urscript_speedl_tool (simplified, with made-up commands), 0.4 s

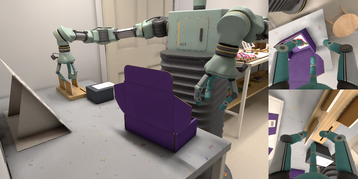R -382 299 1086, 0 100 0, 80 0 60, 40, tips 0 -27 147, 25 14 147, -25 14 147. L 235 252 587, -18 98 6, 75 17 -64, 64, tips 0 40 147, 35 -20 147, -35 -20 147. Base. Camera 416, -1 33 94, 100 3 0

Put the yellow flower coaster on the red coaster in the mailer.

right: speedl(in_tool([0.001, 0.002, 0.046, 0.00, 0.00, 0.00]), a=5)
right: rq_move(212)
right: set_thumb([0.000, 0.023, 0.000])
right: set_index([-0.018, -0.010, 0.000])
right: set_middle([0.015, -0.006, 0.000])
left: speedl(in_tool([0.000, 0.000, 0.000, 0.00, 0.00, 0.00]), a=5)
left: rq_move(141)
left: set_thumb([0.000, 0.000, 0.000])
left: set_index([0.000, 0.000, 0.000])
left: set_middle([0.000, 0.000, 0.000])
set_base([0.000, 0.000, 0.000])
